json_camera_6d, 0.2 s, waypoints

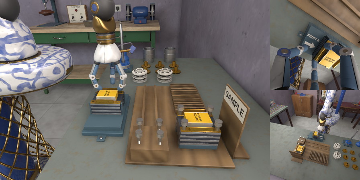R -86 -18 625, 3 89 45, -8 45 -89, 56, tips 0 -32 145, 34 17 147, -34 17 146. Base. Camera 355, -3 -88 -47
{"arm": {"position": [-0.086, -0.018, 0.625], "rotation": [0.996, 0.011, -0.090, -0.085, 0.455, -0.887], "gripper": 0.056, "thumb": [0.000, -0.032, 0.145], "index": [0.034, 0.017, 0.147], "middle": [-0.034, 0.017, 0.146]}, "base": [0.000, 0.000, 0.000]}

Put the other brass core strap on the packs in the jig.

{"arm": {"position": [-0.086, -0.018, 0.625], "rotation": [0.996, 0.010, -0.089, -0.084, 0.454, -0.887], "gripper": 0.041, "thumb": [0.000, -0.032, 0.145], "index": [0.027, 0.016, 0.145], "middle": [-0.027, 0.016, 0.145]}, "base": [0.000, 0.000, 0.000]}
